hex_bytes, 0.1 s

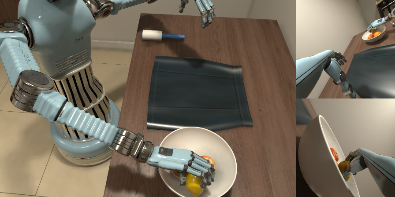R 136 738 283, 31 82 -47, 93 -36 -2, 53, tips 17 55 128, 24 124 128, 6 126 128, -11 119 123, -28 120 106. L 180 565 893, 0 100 0, -64 0 77, 108, tips 16 -23 126, 25 -155 127, 7 -155 127, -11 -156 122, -28 -156 103. Camera 824, 0 77 63, 100 0 0

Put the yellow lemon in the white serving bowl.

8217E68378008007FFA5F8008008008008008008008008008008008008008008007FF8018008008007FF000800800800800800800800800800800800800800800800
